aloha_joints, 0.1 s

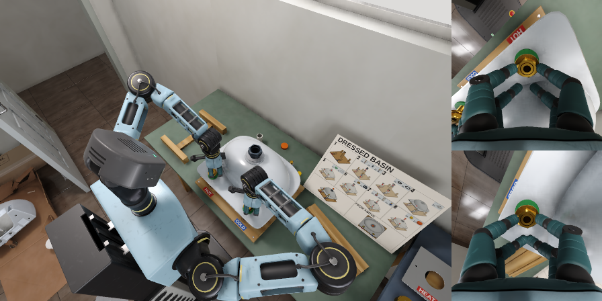R joints 103 47 -106 130 -87 79 -132, 347 -124 159, 0 0 -100, 83 55 0, 22, tips 18 -19 130, 19 20 130, -19 5 125, -19 -5 125. L joints 121 34 -124 127 -77 64 134, 353 101 158, 0 0 -100, 62 79 0, 26, tips 19 22 130, 19 -21 130, -19 -15 129, -19 13 129. Torso joints 668. Base. Camera 82 -343 1013, 35 47 -81, 73 -68 -7
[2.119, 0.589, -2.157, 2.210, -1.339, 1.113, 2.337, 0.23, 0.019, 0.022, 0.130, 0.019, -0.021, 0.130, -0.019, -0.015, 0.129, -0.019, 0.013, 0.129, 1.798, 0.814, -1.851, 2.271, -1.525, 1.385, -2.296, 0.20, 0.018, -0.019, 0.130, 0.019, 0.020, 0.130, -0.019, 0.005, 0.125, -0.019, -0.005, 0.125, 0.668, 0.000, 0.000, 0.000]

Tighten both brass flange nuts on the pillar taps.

[2.080, 0.589, -2.114, 2.233, -1.370, 1.136, 1.811, 0.10, 0.019, 0.015, 0.129, 0.019, -0.013, 0.129, -0.019, -0.012, 0.128, -0.019, 0.009, 0.128, 1.804, 0.837, -1.858, 2.312, -1.531, 1.383, -1.711, 0.06, 0.018, 0.007, 0.118, 0.019, -0.019, 0.107, -0.019, -0.018, 0.110, -0.019, 0.018, 0.110, 0.668, 0.000, 0.000, 0.000]
